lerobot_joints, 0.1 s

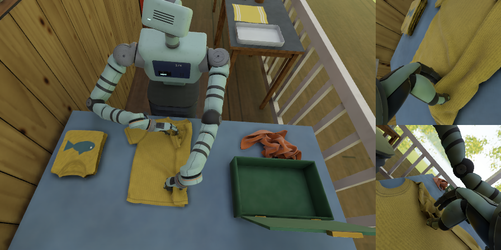R joints 46 42 -45 120 97 -55 -15, 388 21 833, 0 44 -90, -1 90 44, 31, tips 12 17 105, 18 61 105, 3 62 105. L joints 80 11 -10 39 79 -106 -43, 669 65 824, 17 21 -96, 7 97 22, 32, tips 12 -17 104, 18 -62 105, 3 -62 105. Torso joints 169. Base. Camera 875 85 1697, -53 2 -85, -5 100 5
{"right_j1.pos": 46.5, "right_j2.pos": 42.0, "right_j3.pos": -44.6, "right_j4.pos": 119.5, "right_j5.pos": 96.8, "right_j6.pos": -54.9, "right_j7.pos": -15.4, "right_grip.pos": 39, "right_thumb_x.pos": 12.4, "right_thumb_y.pos": 17.5, "right_thumb_z.pos": 104.6, "right_index_x.pos": 18.0, "right_index_y.pos": 61.3, "right_index_z.pos": 105.4, "right_middle_x.pos": 3.1, "right_middle_y.pos": 61.5, "right_middle_z.pos": 105.1, "left_j1.pos": 80.1, "left_j2.pos": 11.1, "left_j3.pos": -10.4, "left_j4.pos": 39.4, "left_j5.pos": 79.4, "left_j6.pos": -106.4, "left_j7.pos": -42.7, "left_grip.pos": 39, "left_thumb_x.pos": 12.5, "left_thumb_y.pos": -17.4, "left_thumb_z.pos": 104.5, "left_index_x.pos": 17.9, "left_index_y.pos": -61.5, "left_index_z.pos": 105.4, "left_middle_x.pos": 3.3, "left_middle_y.pos": -61.6, "left_middle_z.pos": 105.4, "t1.pos": 168.9, "forward.pos": 0.0, "left.pos": 0.0, "turn_left.pos": 0.0}

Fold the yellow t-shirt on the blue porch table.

{"right_j1.pos": 47.4, "right_j2.pos": 42.7, "right_j3.pos": -44.8, "right_j4.pos": 120.3, "right_j5.pos": 95.8, "right_j6.pos": -55.5, "right_j7.pos": -12.9, "right_grip.pos": 39, "right_thumb_x.pos": 12.5, "right_thumb_y.pos": 17.2, "right_thumb_z.pos": 104.6, "right_index_x.pos": 18.0, "right_index_y.pos": 61.4, "right_index_z.pos": 105.3, "right_middle_x.pos": 3.1, "right_middle_y.pos": 61.6, "right_middle_z.pos": 105.1, "left_j1.pos": 78.9, "left_j2.pos": 11.3, "left_j3.pos": -10.4, "left_j4.pos": 42.3, "left_j5.pos": 79.6, "left_j6.pos": -106.9, "left_j7.pos": -41.7, "left_grip.pos": 40, "left_thumb_x.pos": 12.6, "left_thumb_y.pos": -17.1, "left_thumb_z.pos": 104.5, "left_index_x.pos": 17.8, "left_index_y.pos": -61.6, "left_index_z.pos": 105.4, "left_middle_x.pos": 3.3, "left_middle_y.pos": -61.7, "left_middle_z.pos": 105.3, "t1.pos": 168.9, "forward.pos": 0.0, "left.pos": -0.1, "turn_left.pos": 0.0}
